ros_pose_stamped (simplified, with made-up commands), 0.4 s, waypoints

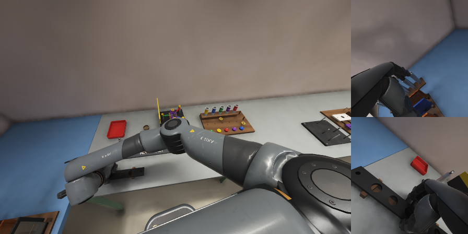R 399 231 25, -1 -1 -100, 99 -16 -1, 36, tips 17 17 123, 26 69 125, 6 69 124, -13 40 66. L 349 603 287, 0 0 -100, -23 -97 0, 96, tips 17 13 122, 29 -106 123, 6 -107 125, -18 -107 121. Base. Head -17 48. Camera 126 -23 651, 64 -20 -74, -30 -95 0
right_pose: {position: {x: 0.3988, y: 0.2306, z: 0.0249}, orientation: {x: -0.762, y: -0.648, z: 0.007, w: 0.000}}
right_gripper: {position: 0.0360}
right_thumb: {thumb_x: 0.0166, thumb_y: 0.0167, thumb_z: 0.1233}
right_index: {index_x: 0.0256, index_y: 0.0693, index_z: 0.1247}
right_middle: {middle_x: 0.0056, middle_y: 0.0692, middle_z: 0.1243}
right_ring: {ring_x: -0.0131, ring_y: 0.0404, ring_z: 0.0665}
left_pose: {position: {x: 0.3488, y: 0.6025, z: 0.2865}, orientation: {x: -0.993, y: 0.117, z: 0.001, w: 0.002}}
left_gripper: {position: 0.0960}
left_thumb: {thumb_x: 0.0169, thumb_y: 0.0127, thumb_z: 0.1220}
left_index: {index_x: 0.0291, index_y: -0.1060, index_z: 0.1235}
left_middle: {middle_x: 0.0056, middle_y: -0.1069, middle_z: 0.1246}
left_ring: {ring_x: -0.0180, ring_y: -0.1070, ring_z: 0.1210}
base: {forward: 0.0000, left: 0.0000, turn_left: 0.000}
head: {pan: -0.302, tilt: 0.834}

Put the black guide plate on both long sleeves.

right_pose: {position: {x: 0.3999, y: 0.2281, z: 0.0514}, orientation: {x: -0.762, y: -0.648, z: 0.007, w: 0.000}}
right_gripper: {position: 0.0201}
right_thumb: {thumb_x: 0.0185, thumb_y: 0.0396, thumb_z: 0.1193}
right_index: {index_x: 0.0245, index_y: 0.0602, index_z: 0.1226}
right_middle: {middle_x: 0.0056, middle_y: 0.0593, middle_z: 0.1213}
right_ring: {ring_x: -0.0132, ring_y: 0.0404, ring_z: 0.0613}
left_pose: {position: {x: 0.3486, y: 0.6025, z: 0.2867}, orientation: {x: -0.993, y: 0.117, z: 0.001, w: 0.002}}
